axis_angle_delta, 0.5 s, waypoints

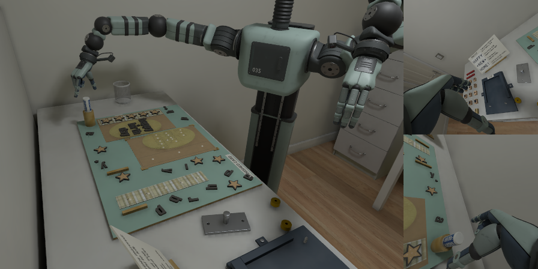R 473 -619 163, 0 1 -100, 100 8 0, 60, tips 12 -11 103, 13 87 105, 5 37 63, -8 34 56. L 504 294 347, 0 0 -100, -100 0 0, 81, tips 13 10 103, 18 -89 104, 3 -89 105, -11 -90 102. Base. Camera 1115 298 584, -75 -43 -50, -52 85 5

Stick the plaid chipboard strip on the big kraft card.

right position: 2.3 7.6 -2.0; rotation: -0.04 -0.02 1.00 8.3; gripper: 3.8; thumb: 0.0 1.5 -0.7; index: 0.0 -1.3 -0.8; middle: 0.0 0.0 0.0; ring: 0.0 0.0 0.0
left position: 0.0 0.0 0.0
base: 0.0 0.0 0.0
